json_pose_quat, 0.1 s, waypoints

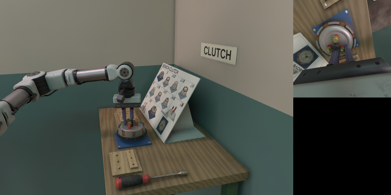R 762 78 74, 0 0 -100, -84 54 0, 18. Base. Camera 345 -682 464, 53 79 -31, 82 -57 -2
{"arm": {"position": [0.762, 0.078, 0.074], "rotation": [0.001, 0.480, -0.877, -0.001], "gripper": 0.018}, "base": [0.000, 0.000, 0.000]}

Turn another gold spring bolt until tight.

{"arm": {"position": [0.762, 0.078, 0.076], "rotation": [0.001, 0.476, -0.879, -0.001], "gripper": 0.021}, "base": [0.000, 0.000, -0.001]}
